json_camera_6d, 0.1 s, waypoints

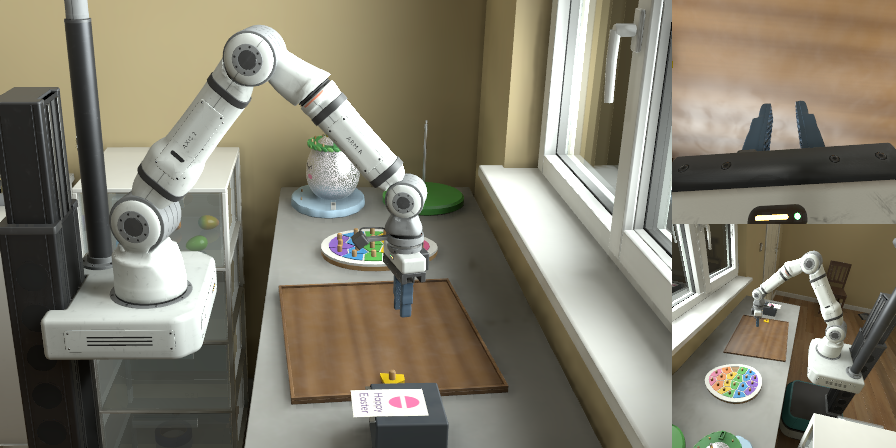R 127 159 1659, 0 94 35, -26 -34 90, 25. Camera 809, 0 -94 -35
{"arm": {"position": [0.127, 0.159, 1.659], "rotation": [-0.965, 0.090, -0.247, -0.263, -0.340, 0.903], "gripper": 0.025}}

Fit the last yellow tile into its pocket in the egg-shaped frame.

{"arm": {"position": [0.122, 0.172, 1.621], "rotation": [-0.989, 0.046, -0.138, -0.146, -0.349, 0.926], "gripper": 0.025}}
